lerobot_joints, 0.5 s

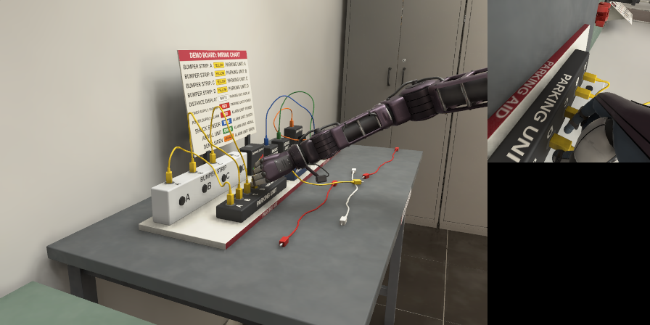R joints 56 66 -79 73 10 -11 6, 603 -475 66, 58 -63 -52, 71 70 -5, 13, tips 12 23 104, 13 60 106, 6 38 55, -8 35 48, -18 34 44. Torso joints 671. Base. Camera 702 549 396, -6 -96 -26, -100 7 -1
{"j1.pos": 55.6, "j2.pos": 66.4, "j3.pos": -78.6, "j4.pos": 73.0, "j5.pos": 9.5, "j6.pos": -11.3, "j7.pos": 5.7, "grip.pos": 17, "thumb_x.pos": 11.8, "thumb_y.pos": 22.8, "thumb_z.pos": 104.0, "index_x.pos": 12.8, "index_y.pos": 59.6, "index_z.pos": 105.7, "middle_x.pos": 5.5, "middle_y.pos": 37.9, "middle_z.pos": 54.6, "ring_x.pos": -8.1, "ring_y.pos": 35.3, "ring_z.pos": 48.2, "little_x.pos": -18.0, "little_y.pos": 34.0, "little_z.pos": 44.1, "t1.pos": 671.3, "forward.pos": 0.0, "left.pos": 0.0, "turn_left.pos": 0.0}

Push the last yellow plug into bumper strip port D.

{"j1.pos": 56.7, "j2.pos": 76.5, "j3.pos": -75.4, "j4.pos": 96.1, "j5.pos": 11.5, "j6.pos": -33.4, "j7.pos": 11.3, "grip.pos": 21, "thumb_x.pos": 12.9, "thumb_y.pos": 18.8, "thumb_z.pos": 105.0, "index_x.pos": 11.9, "index_y.pos": 59.3, "index_z.pos": 105.6, "middle_x.pos": 5.6, "middle_y.pos": 37.5, "middle_z.pos": 60.7, "ring_x.pos": -8.1, "ring_y.pos": 34.1, "ring_z.pos": 53.8, "little_x.pos": -18.1, "little_y.pos": 33.2, "little_z.pos": 48.0, "t1.pos": 671.4, "forward.pos": 0.1, "left.pos": 0.0, "turn_left.pos": 0.0}
